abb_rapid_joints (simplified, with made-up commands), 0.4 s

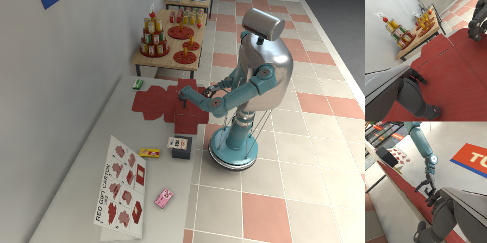R joints -15 28 -44 116 -75 -27 83, 333 -66 779, 59 24 -77, 71 30 63, 27, tips 16 18 106, 16 76 108, 6 43 74. L joints 69 23 -86 77 77 -42 -20, 514 17 797, 0 0 -100, -34 94 0, 44, tips 15 -8 125, 15 -90 126, 7 -44 71. Torso joints 300. Base. Camera 555 1197 1912, -3 -66 -75, -100 0 4
T_ROB_R: MoveAbsJ [-15.4,28.2,-44.1,116.4,-75.4,-27.4,83.2], v10, fine, tool0;
T_ROB_R: g_MoveTo 27.0;
T_ROB_R: Set_thumb [16.0,17.6,106.4];
T_ROB_R: Set_index [16.1,75.8,107.9];
T_ROB_R: Set_middle [6.4,43.5,74.1];
T_ROB_L: MoveAbsJ [69.0,22.7,-85.7,77.5,77.5,-42.2,-19.9], v10, fine, tool0;
T_ROB_L: g_MoveTo 44.0;
T_ROB_L: Set_thumb [15.1,-7.8,124.7];
T_ROB_L: Set_index [15.0,-89.9,125.7];
T_ROB_L: Set_middle [6.5,-43.5,71.3];
Set_torso [299.5];
Set_base [0.0,0.0,0.0];

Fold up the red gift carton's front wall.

T_ROB_R: MoveAbsJ [-0.2,32.5,-51.2,127.5,-31.8,-48.2,51.9], v200, fine, tool0;
T_ROB_R: g_MoveTo 26.7;
T_ROB_R: Set_thumb [15.9,17.8,106.9];
T_ROB_R: Set_index [16.1,76.6,108.1];
T_ROB_R: Set_middle [6.4,43.5,73.6];
T_ROB_L: MoveAbsJ [67.3,22.9,-86.0,76.2,77.9,-40.8,-21.8], v30, fine, tool0;
T_ROB_L: g_MoveTo 51.8;
T_ROB_L: Set_thumb [15.2,-1.8,124.7];
T_ROB_L: Set_index [15.0,-92.9,125.7];
T_ROB_L: Set_middle [6.5,-43.7,71.7];
Set_torso [298.7];
